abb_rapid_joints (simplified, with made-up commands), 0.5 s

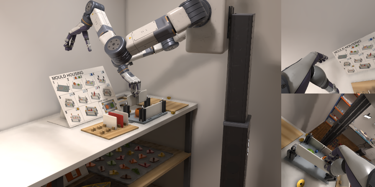R joints 55 23 -74 52 89 -101 -139, 494 -204 130, -4 -1 -100, -97 25 3, 0, tips 14 39 124, 23 53 125, 5 54 125, -10 43 56, -22 42 51. L joints 59 16 -39 87 27 -94 34, 671 100 427, 0 0 -100, -100 5 0, 96, tips 15 12 123, 21 -106 124, 4 -106 125, -13 -107 122, -28 -104 102. Torso joints 915. Base. Camera -284 1721 666, 35 -90 -25, -93 -36 0
T_ROB_R: MoveAbsJ [54.8,23.3,-74.4,51.9,89.0,-100.8,-138.7], v10, fine, tool0;
T_ROB_R: g_MoveTo 0.0;
T_ROB_R: Set_thumb [13.9,39.1,123.8];
T_ROB_R: Set_index [22.6,53.5,125.5];
T_ROB_R: Set_middle [5.1,53.7,125.0];
T_ROB_R: Set_ring [-10.2,42.6,56.0];
T_ROB_R: Set_little [-21.8,41.7,50.6];
T_ROB_L: MoveAbsJ [59.1,15.6,-39.3,86.6,26.9,-93.7,34.4], v10, fine, tool0;
T_ROB_L: g_MoveTo 96.0;
T_ROB_L: Set_thumb [15.0,12.0,123.1];
T_ROB_L: Set_index [21.1,-105.6,124.2];
T_ROB_L: Set_middle [4.0,-106.2,125.3];
T_ROB_L: Set_ring [-12.6,-106.9,121.5];
T_ROB_L: Set_little [-28.2,-104.4,102.2];
Set_torso [914.8];
Set_base [0.0,0.0,0.0];

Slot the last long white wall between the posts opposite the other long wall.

T_ROB_R: MoveAbsJ [53.7,20.3,-74.9,46.1,87.6,-98.9,-141.9], v50, fine, tool0;
T_ROB_R: Set_thumb [16.3,59.9,114.9];
T_ROB_R: Set_index [20.7,41.0,120.1];
T_ROB_R: Set_middle [5.3,44.1,119.8];
T_ROB_R: Set_ring [-10.5,42.1,55.8];
T_ROB_R: Set_little [-21.4,41.7,50.4];
T_ROB_L: MoveAbsJ [59.1,15.6,-39.3,86.5,27.0,-93.6,34.3], v10, fine, tool0;
Set_base [-0.1,-0.1,0.0];
